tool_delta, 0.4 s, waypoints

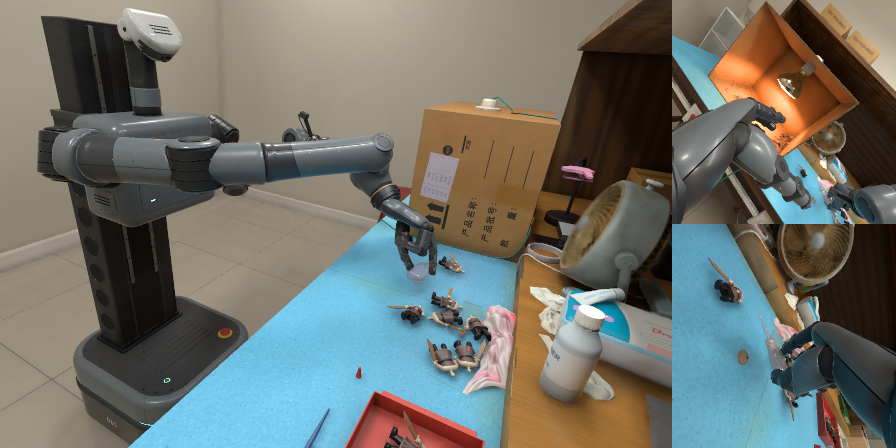R 183 362 653, -2 89 -46, 91 -18 -38, 5, tips 24 43 122, 27 88 127, 6 40 64, -13 37 59. L 61 233 1049, 39 9 -91, -92 -3 -40, 96, tips 17 13 122, 29 -106 124, 6 -107 125, -18 -107 121. Camera 414, 3 40 92, 100 -8 0

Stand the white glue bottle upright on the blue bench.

R439474495492548510495t502512495i499488500m500500500r500500500 L500500500
